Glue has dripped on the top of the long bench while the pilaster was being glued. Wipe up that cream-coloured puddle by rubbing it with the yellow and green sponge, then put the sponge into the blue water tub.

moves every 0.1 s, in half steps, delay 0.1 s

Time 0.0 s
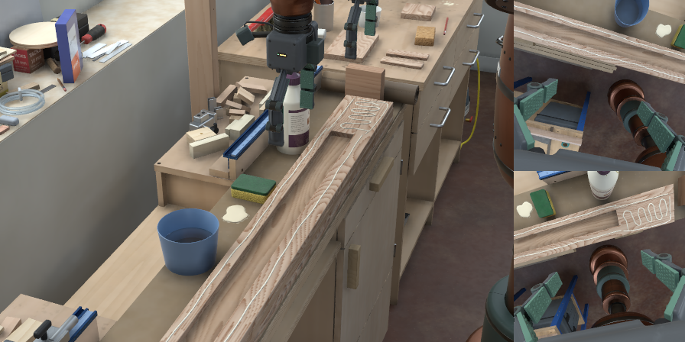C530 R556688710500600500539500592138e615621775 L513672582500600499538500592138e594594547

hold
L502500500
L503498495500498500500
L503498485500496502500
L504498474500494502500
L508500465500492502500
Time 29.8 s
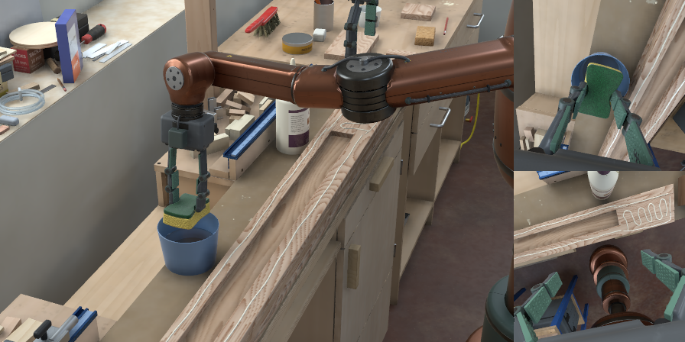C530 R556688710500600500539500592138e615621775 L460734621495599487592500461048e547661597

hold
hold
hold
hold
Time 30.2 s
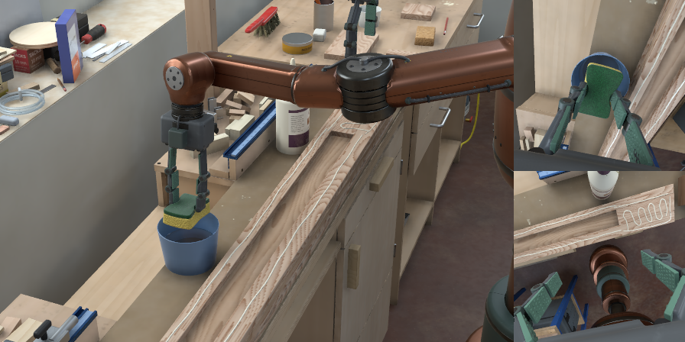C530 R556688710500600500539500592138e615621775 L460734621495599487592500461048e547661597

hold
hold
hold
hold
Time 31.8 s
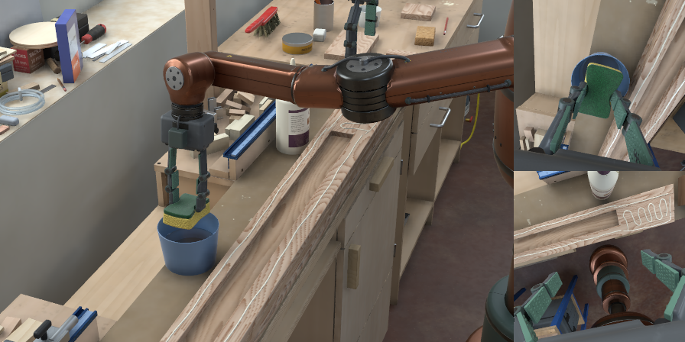C530 R556688710500600500539500592138e615621775 L460734621495599487592500461048e547661597

hold
hold
hold
hold
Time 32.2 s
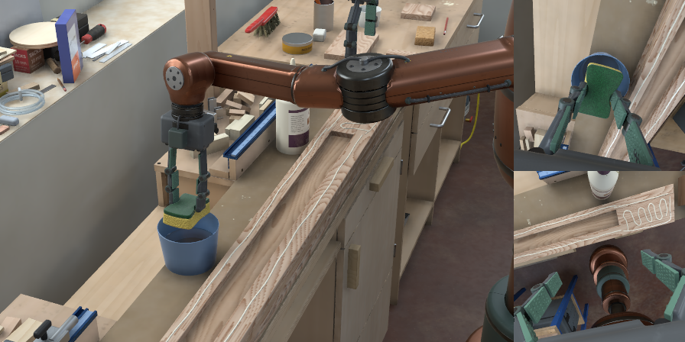C530 R556688710500600500539500592138e615621775 L460734621495599487592500461048e547661597

hold
hold
hold
hold
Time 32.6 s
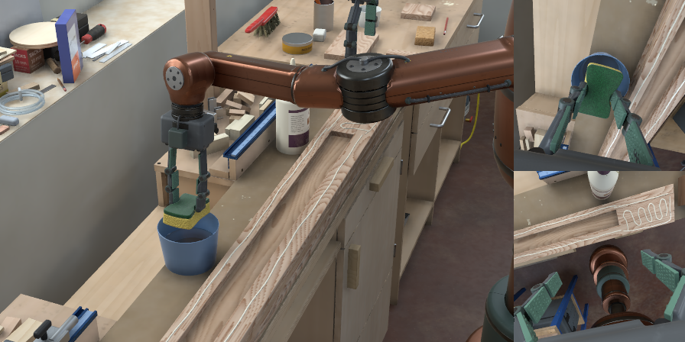C530 R556688710500600500539500592138e615621775 L460734621495599487592500461048e547661597

hold
hold
hold
hold
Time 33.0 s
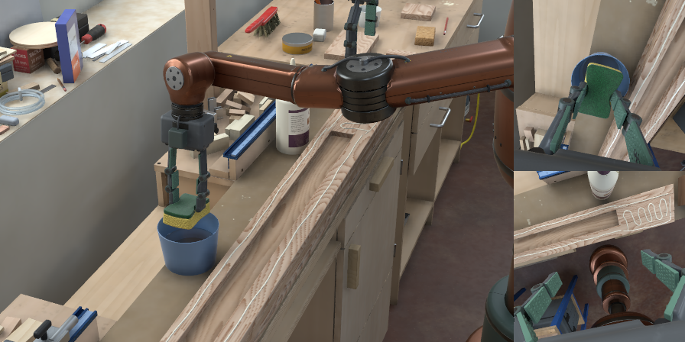C530 R556688710500600500539500592138e615621775 L460734621495599487592500461048e547661597

hold
hold
hold
hold
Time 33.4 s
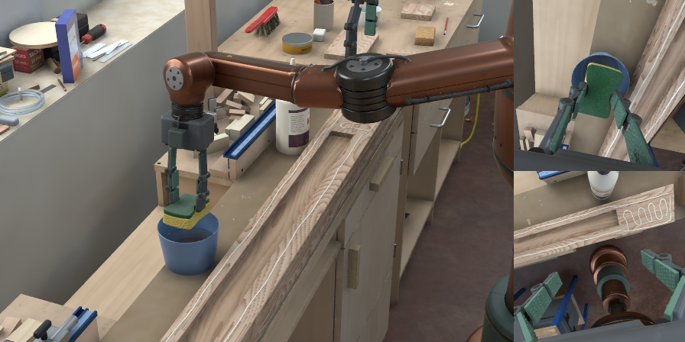C530 R556688710500600500539500592138e615621775 L460734621495599487592500461048e547661597

hold
hold
hold
hold
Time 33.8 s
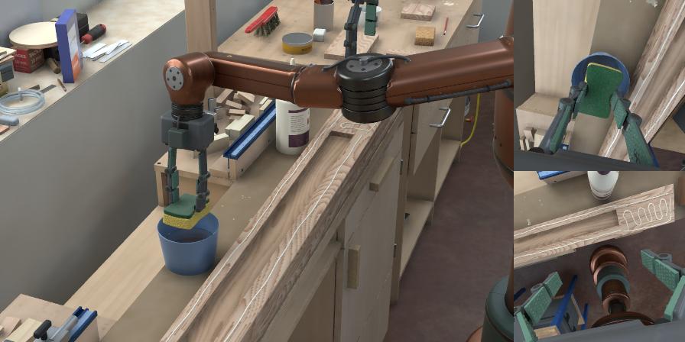C530 R556688710500600500539500592138e615621775 L460734621495599487592500461048e547661597

hold
hold
hold
hold
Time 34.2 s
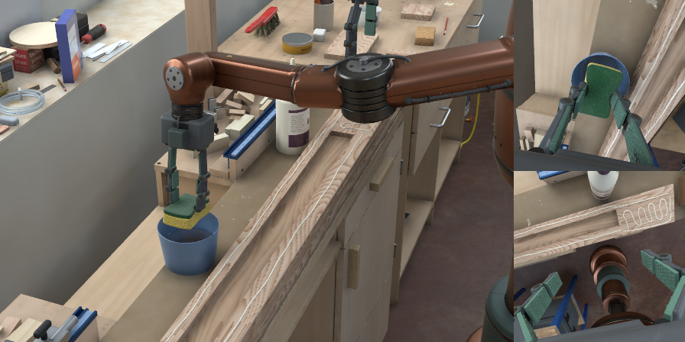C530 R556688710500600500539500592138e615621775 L460734621495599487592500461048e547661597

hold
hold
hold
hold
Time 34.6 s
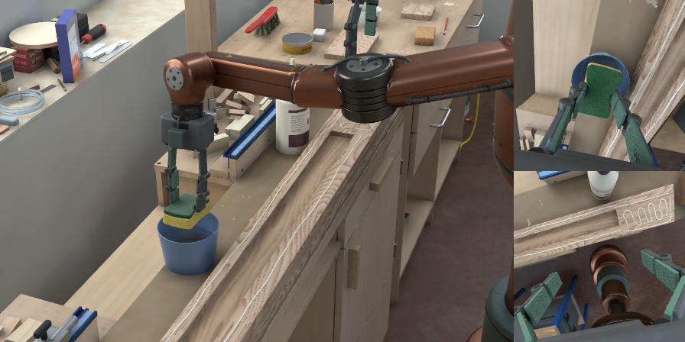C530 R556688710500600500539500592138e615621775 L460734621495599487592500461048e547661597

hold
hold
hold
hold
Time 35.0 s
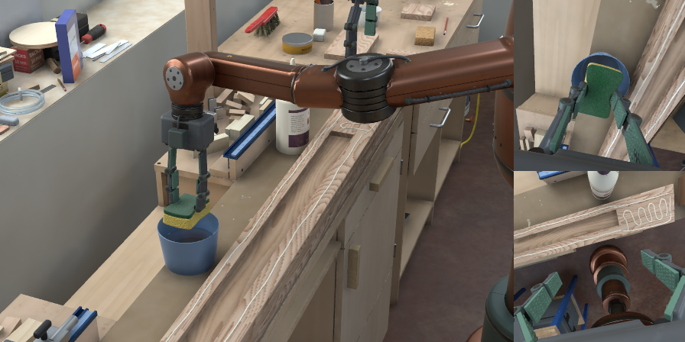C530 R556688710500600500539500592138e615621775 L460734621495599487592500461048e547661597

hold
hold
hold
hold
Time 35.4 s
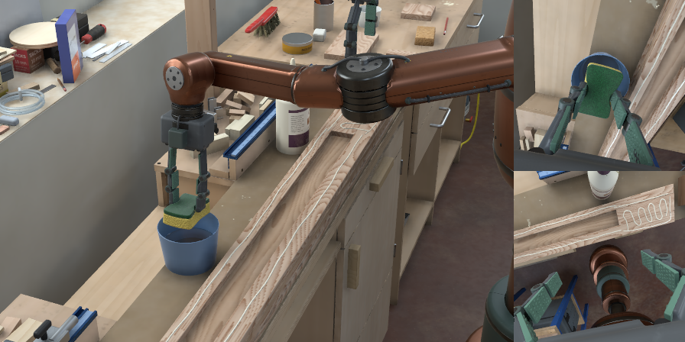C530 R556688710500600500539500592138e615621775 L460734621495599487592500461048e547661597

hold
hold
hold
hold
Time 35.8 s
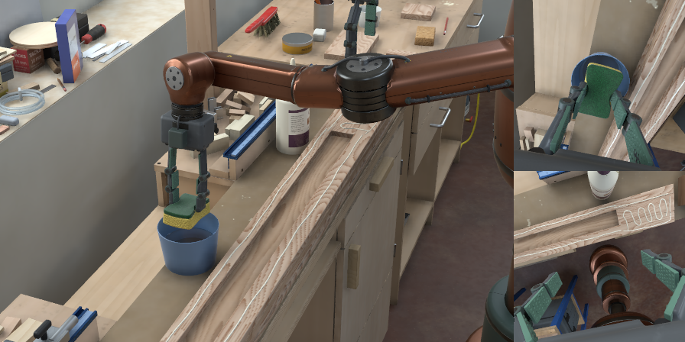C530 R556688710500600500539500592138e615621775 L460734621495599487592500461048e547661597

hold
hold
hold
hold
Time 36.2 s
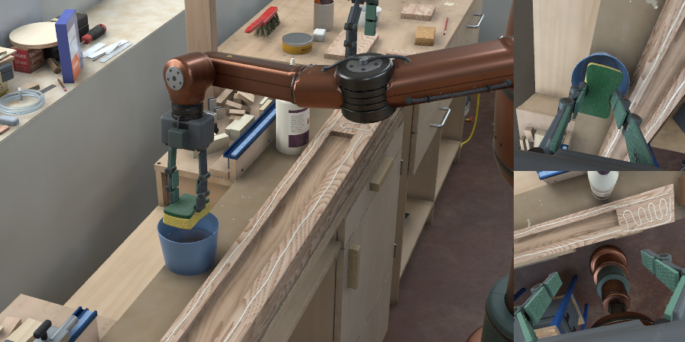C530 R556688710500600500539500592138e615621775 L460734621495599487592500461048e547661597

hold
hold
hold
L505500505502496500500
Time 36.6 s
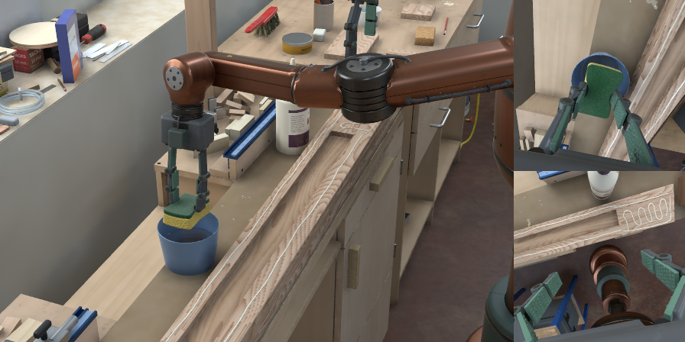C530 R556688710500600500539500592138e615621775 L460734621495599487592500461048e547661597

L510500514502490501500
L516498525502478501500
L523498536502468501500
L531498546504460501500
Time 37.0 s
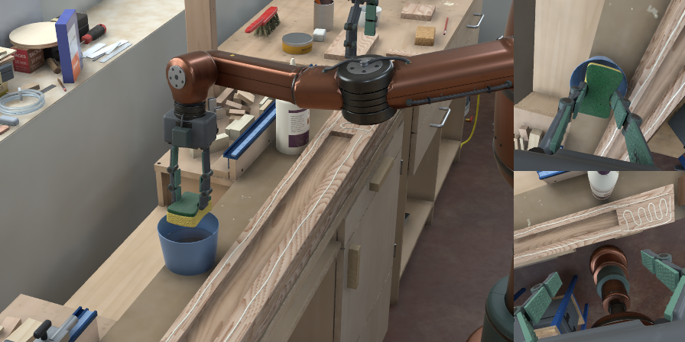C530 R556688710500600500539500592138e615621775 L462734625495599488596501472048e547662596

L538500555504456501500
L539500561504452501500
L541498562504452501500
L542498564504452501500
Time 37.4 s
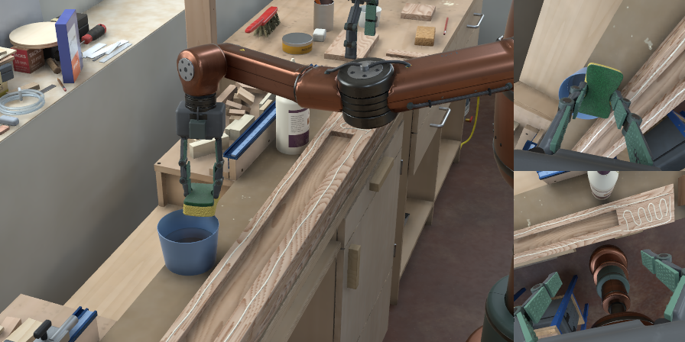C530 R556688710500600500539500592138e615621775 L468734633497599489600502496048e547663596

L542498566506452501500
L542502564506452501500e500508508
L542508564506452501500
L541516562504452501500
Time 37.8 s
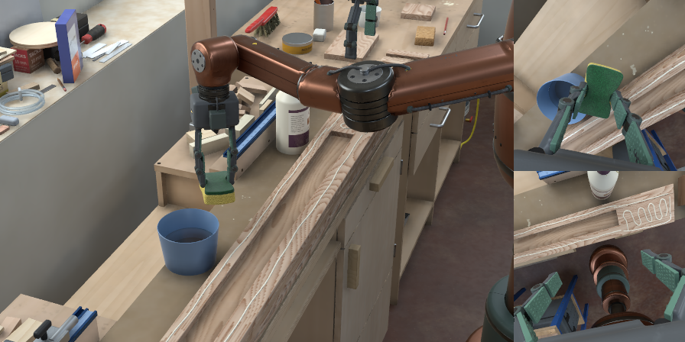C530 R556688710500600500539500592138e615621775 L476734646499600492596503528048e548665597

L541524560504452499500
L537536553506452501500
L531546546506452501500
L527558535506452501500
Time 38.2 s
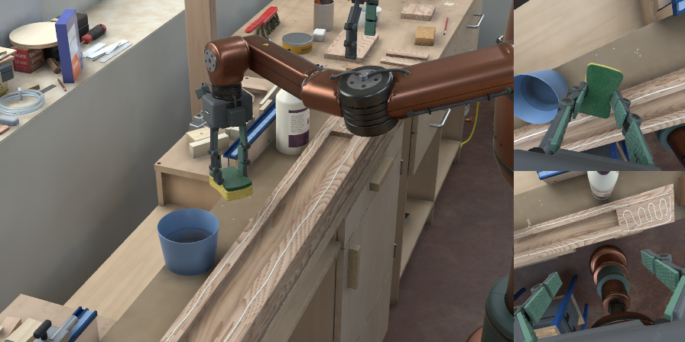C530 R556688710500600500539500592138e615621775 L482739655500600494586503552048e548669599

L523566527504452501500
L516570517504452501500
L513572511504454501500
L507566504504456501500
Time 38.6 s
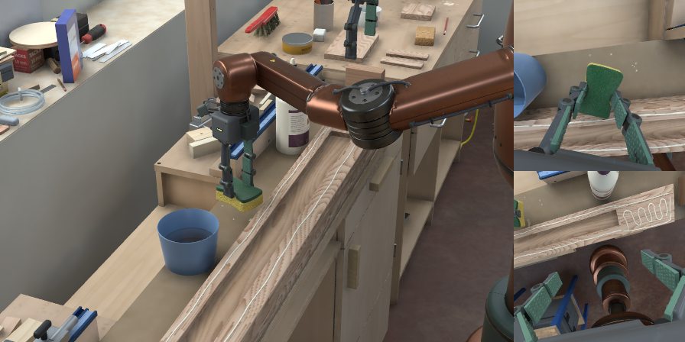C530 R556688710500600500539500592138e615621775 L485750660501600497567502574048e550676601

L505558503505460503500
L504546499505470503500
L504536499502480501500e505514497
L502526500
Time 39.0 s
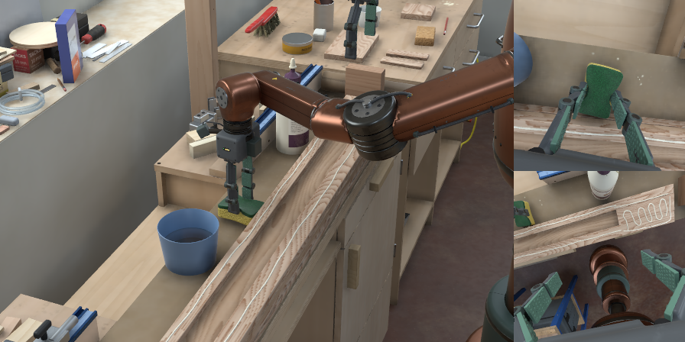C530 R556688710500600500539500592138e615621775 L486760660500600500549500587048e552683602

L502520500500496500500
L498516490
L493512479
L489508470
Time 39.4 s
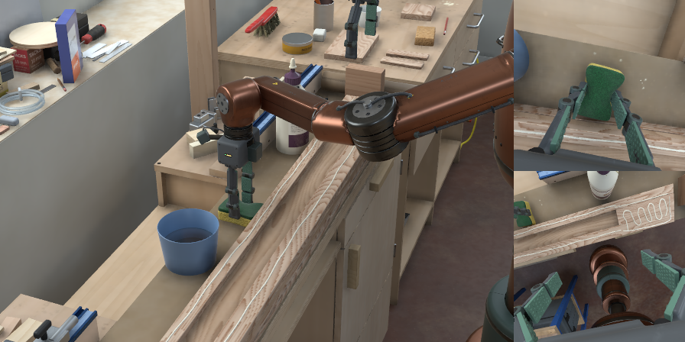C530 R557688710500600500539500592138e615621775 L486763660500600500546500589048e553683602

L491508469500500500500
L497506486
L506506509
L516504531
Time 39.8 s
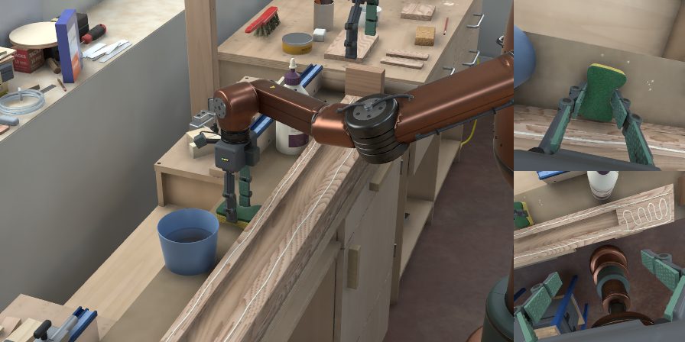C530 R557688710500600500539500592138e615621775 L485763657500600501546499589048e553683600

L521504544
L522504548
L520504542
L510504516
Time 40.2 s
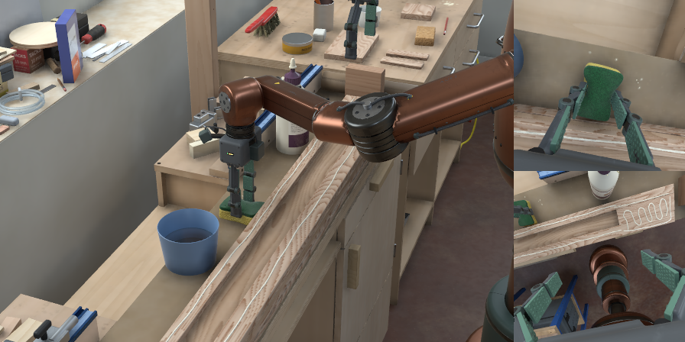C530 R556688710500600500539500592138e614621774 L487763663500600500546500589048e553684603

L497506488
L487506462
L479506445
L478504440
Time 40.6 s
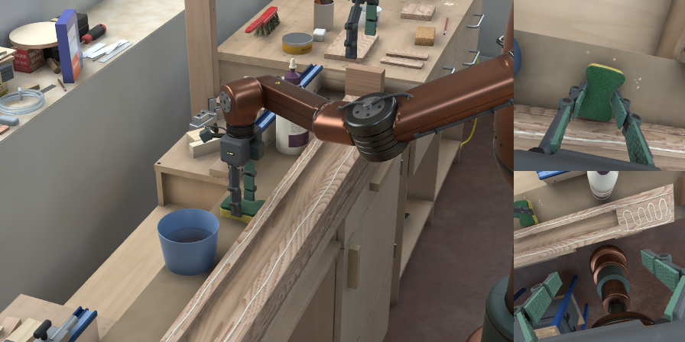C530 R557688710500600500539500592138e615621775 L487763662500600500546500589048e553684603

L479506447
L493506477
R500500500 L506506509
L519504539
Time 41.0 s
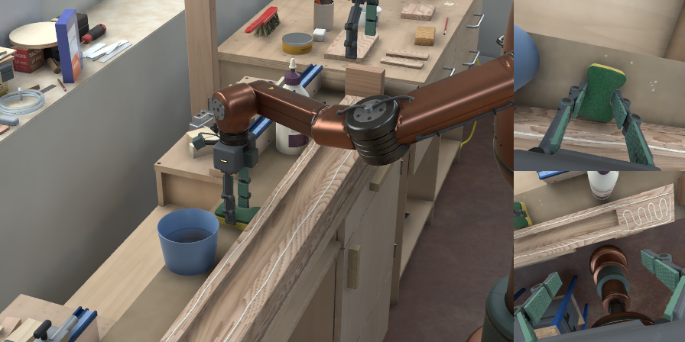C530 R556688710500600500539500592138e615621775 L484763655500600501546499589048e553684599

L525504556e499502531
L529504561e499500531
L525504554
R500500500 L512504524
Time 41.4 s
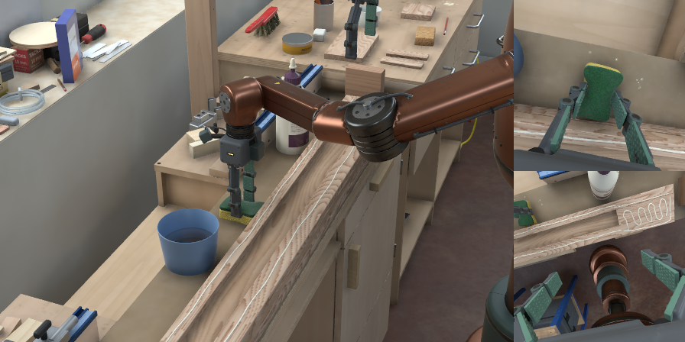C530 R556688710500600500539500592138e615621775 L487763663500600500546500589048e553684603

L498504490
L484506459
L478506441
R500500500 L474506434
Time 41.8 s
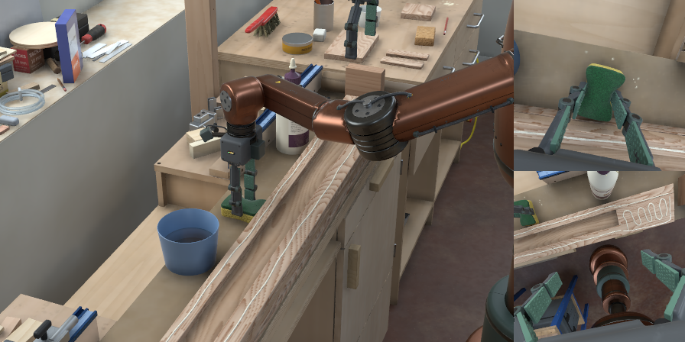C530 R556688710500600500539500592138e615621774 L487763662500600500546500589048e553684604

L479506445
L493506479
L510504514
L524504548
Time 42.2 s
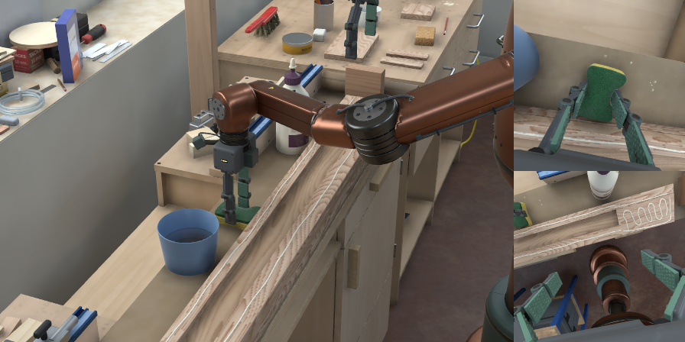C530 R556688710500600500539500592138e615621775 L484763656500600501546499589048e553683600

L531504569
L534504574
L530504567
L521504544
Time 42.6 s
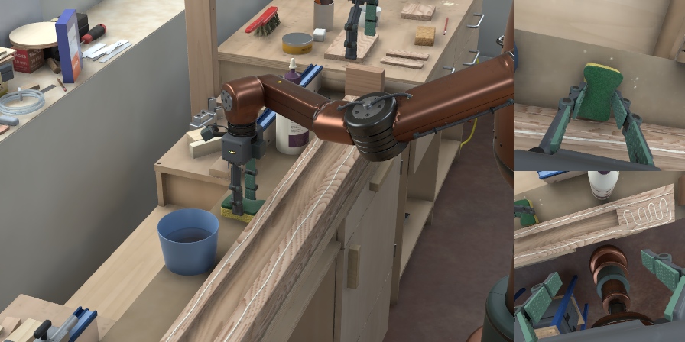C530 R556688710500600500539500592138e614621774 L488763665500600500545500589048e553685604

hold
hold
hold
hold
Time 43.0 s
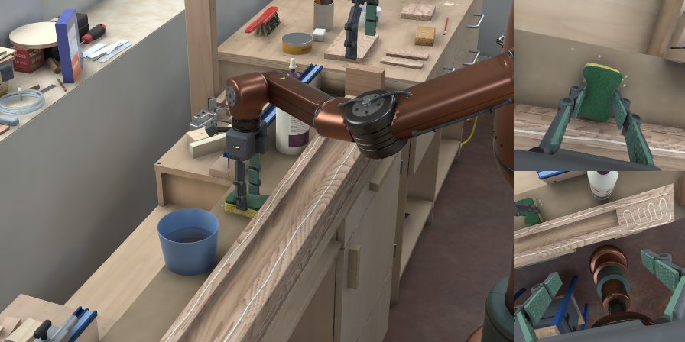C530 R556688710500600500539500592138e615621775 L490763669500600500546501589048e553685608

hold
hold
hold
hold
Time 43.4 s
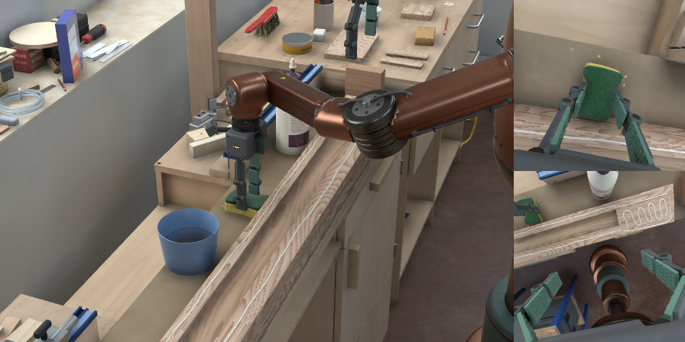C530 R557688710500600500539500592138e615621775 L490763669500600500546501589048e553685608

hold
hold
hold
hold
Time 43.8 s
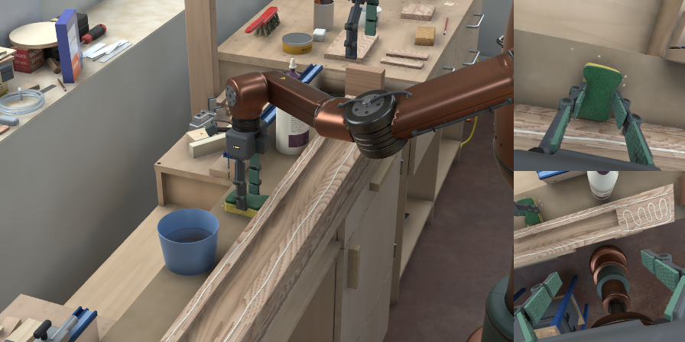C530 R556688710500600500539500592138e615621775 L490763669500600500546501589048e553685608

hold
hold
hold
hold
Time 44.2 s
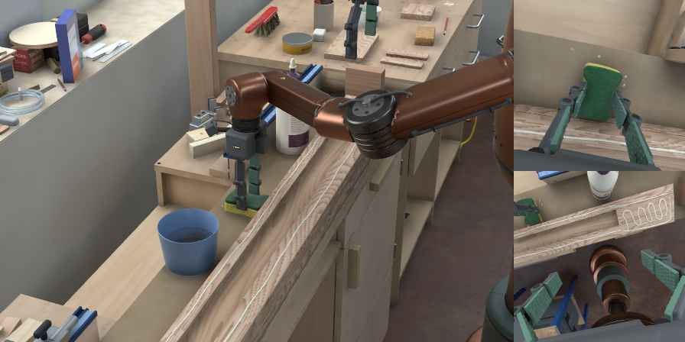C530 R556688710500600500539500592138e615621775 L490763669500600500546500589048e553685608

hold
hold
hold
hold
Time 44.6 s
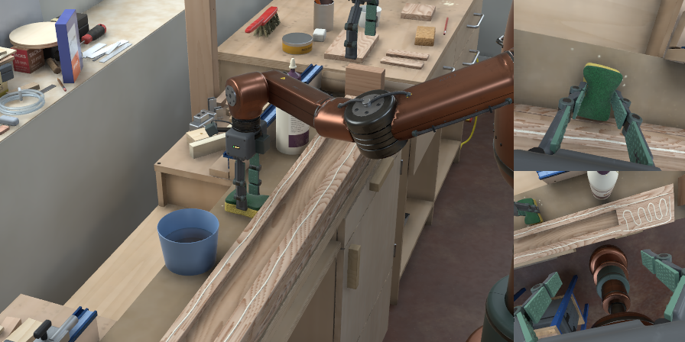C530 R556688710500600500539500592138e615621775 L490763669500600500546500589048e553685608

hold
hold
hold
hold
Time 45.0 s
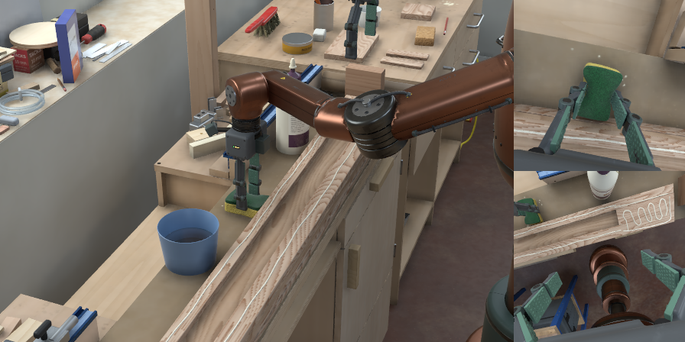C530 R556688710500600500539500592138e615621775 L490763669500600500546500589048e553685608

hold
hold
hold
hold
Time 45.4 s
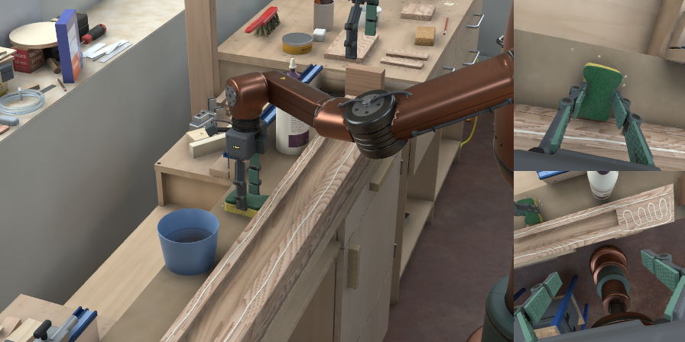C530 R556688710500600500539500592138e615621775 L490763669500600500546500589048e553685608

hold
hold
hold
hold
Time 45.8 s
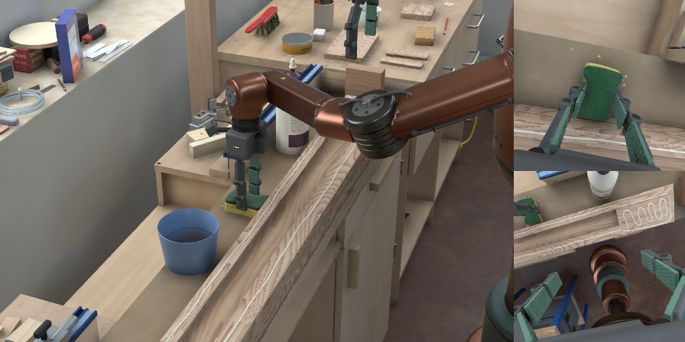C530 R556688710500600500539500592138e615621775 L490763669500600500546500589048e553685608

hold
hold
hold
hold
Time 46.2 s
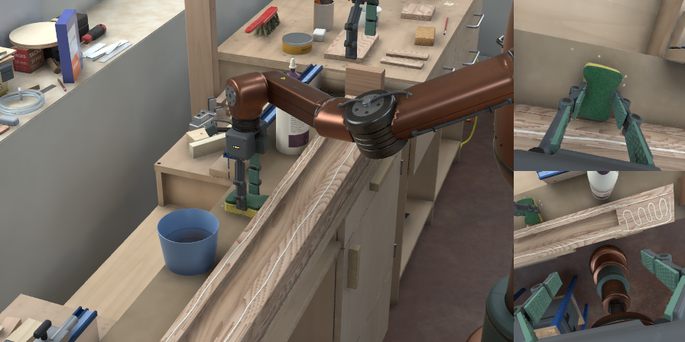C530 R556688710500600500539500592138e615621775 L490763669500600500546500589048e553685608

hold
hold
hold
hold
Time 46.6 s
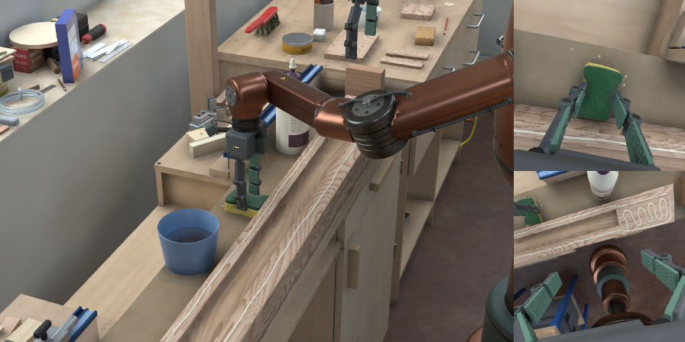C530 R556688710500600500539500592138e615621775 L490763669500600500546500589048e553685608

hold
hold
hold
hold
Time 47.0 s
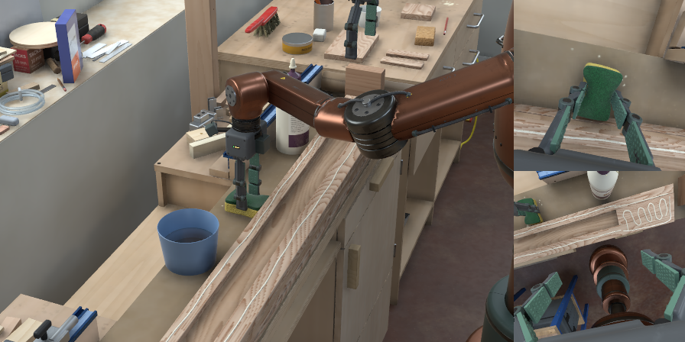C530 R556688710500600500539500592138e615621775 L490763669500600500546500589048e553685608

hold
hold
hold
hold
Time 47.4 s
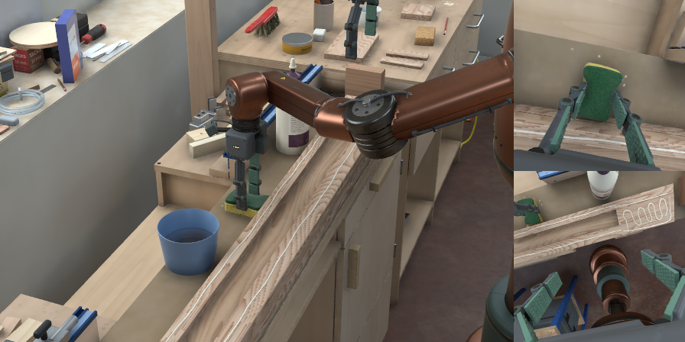C530 R556688710500600500539500592138e615621775 L490763669500600500546500589048e553685608

hold
hold
hold
hold
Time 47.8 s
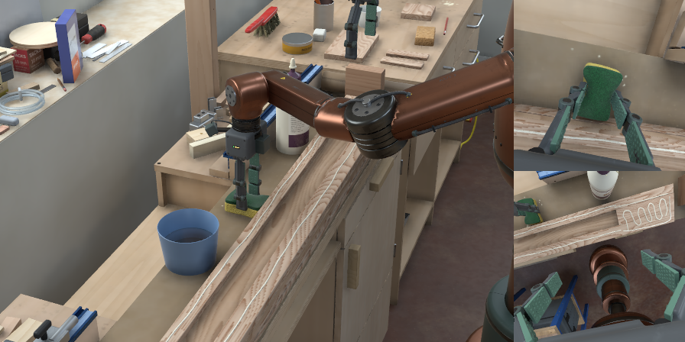C530 R556688710500600500539500592138e615621775 L490763669500600500546500589048e553685608

hold
hold
hold
hold
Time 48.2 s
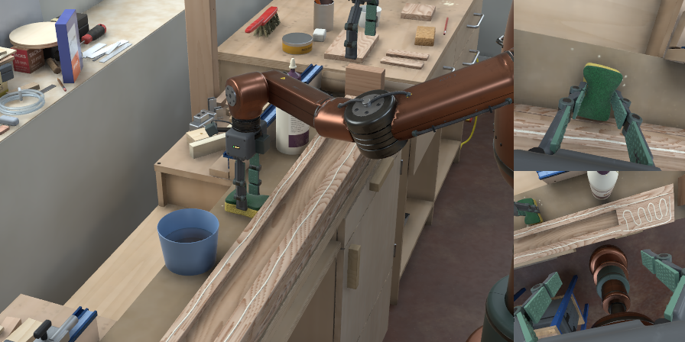C530 R556688710500600500539500592138e615621775 L490763669500600500546500589048e553685608

hold
hold
hold
hold
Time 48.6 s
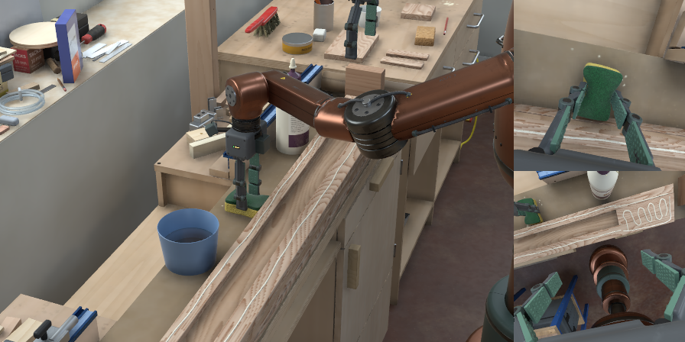C530 R556688710500600500539500592138e615621775 L490763669500600500546500589048e553685608

hold
hold
hold
hold
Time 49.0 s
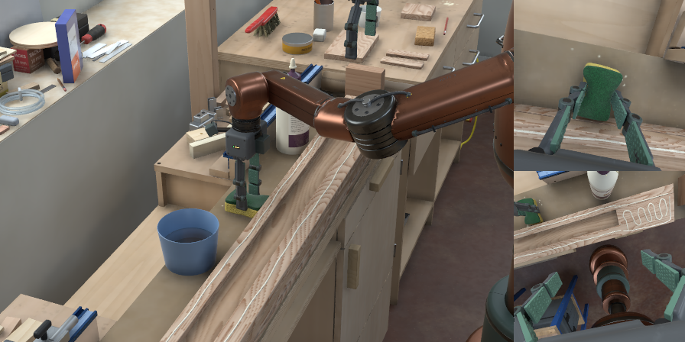C530 R556688710500600500539500592138e615621775 L490763669500600500546500589048e553685608

hold
hold
hold
hold
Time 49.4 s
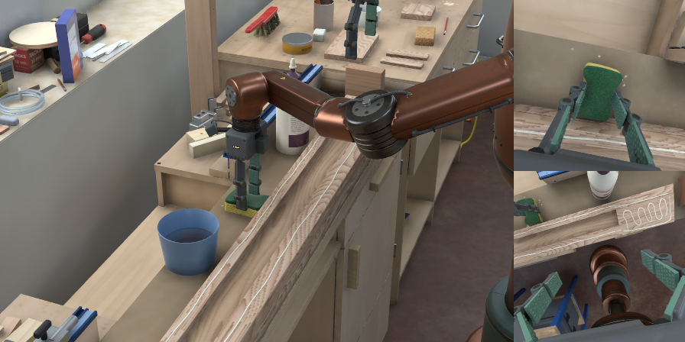C530 R556688710500600500539500592138e615621775 L490763669500600500546500589048e553685608

hold
hold
hold
hold
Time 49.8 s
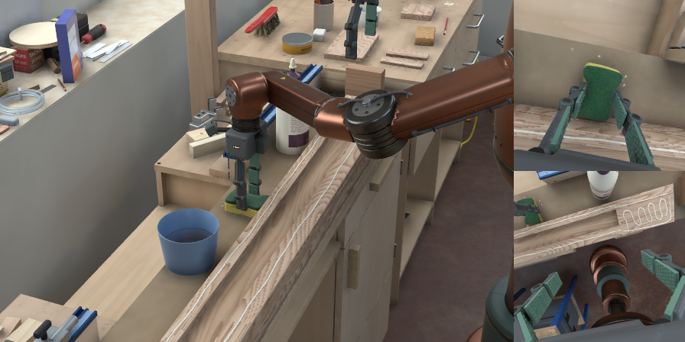C530 R556688710500600500539500592138e615621775 L490763669500600500546500589048e553685608

hold
hold
hold
hold
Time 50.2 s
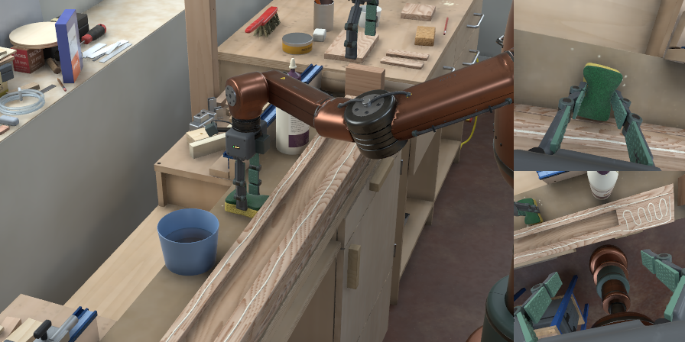C530 R556688710500600500539500592138e615621775 L490763669500600500546500589048e553685608

hold
hold
hold
hold
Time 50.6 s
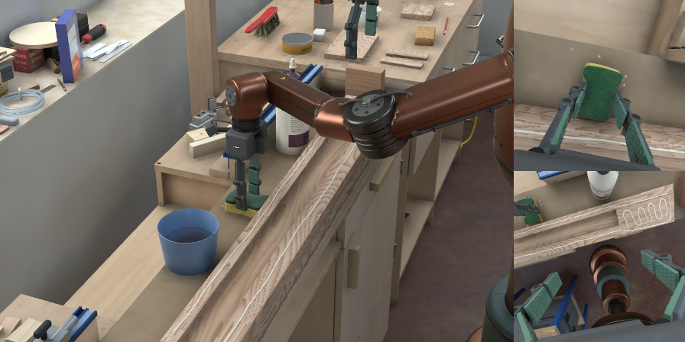C530 R556688710500600500539500592138e615621775 L490763669500600500546500589048e553685608

hold
hold
hold
hold
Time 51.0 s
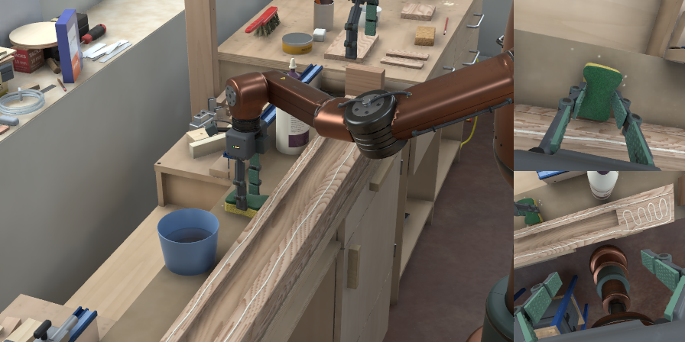C530 R556688710500600500539500592138e615621775 L490763669500600500546500589048e553685608

hold
hold
hold
hold
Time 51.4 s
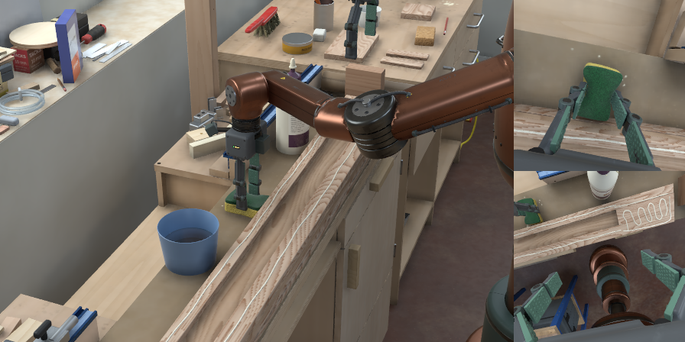C530 R556688710500600500539500592138e615621775 L490763669500600500546500589048e553685608

hold
hold
hold
hold
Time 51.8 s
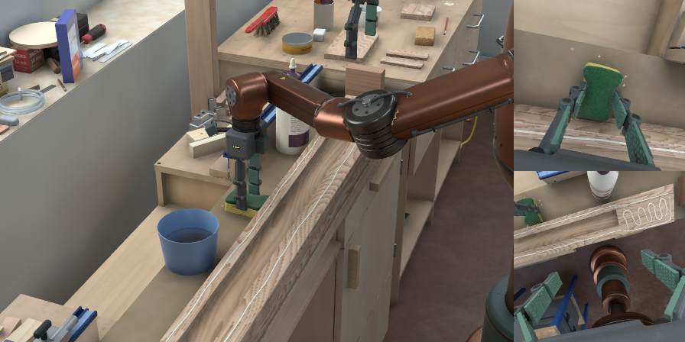C530 R556688710500600500539500592138e615621775 L490763669500600500546500589048e553685608

hold
hold
hold
hold
